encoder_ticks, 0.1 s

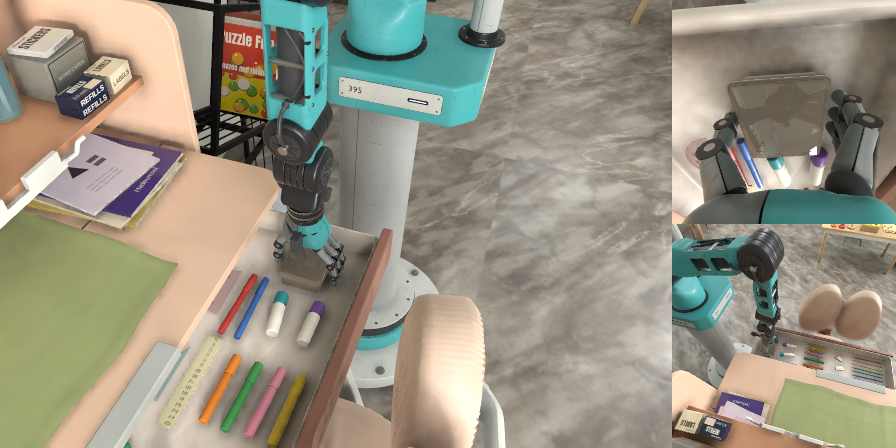R joints 3 69 119 0 -8 -93, 387 -18 22, -1 1 -100, 0 100 1, 94, tips 0 -55 122, 19 53 123, 0 53 123, -19 53 123. Camera 1006 233 782, -68 -22 -70, -32 95 2
2085,2832,3405,2042,1961,986,94,0,-55,122,19,53,123,0,53,123,-19,53,123

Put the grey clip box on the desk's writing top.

2085,2840,3401,2042,1957,986,94,0,-56,122,19,54,123,0,54,123,-19,54,123
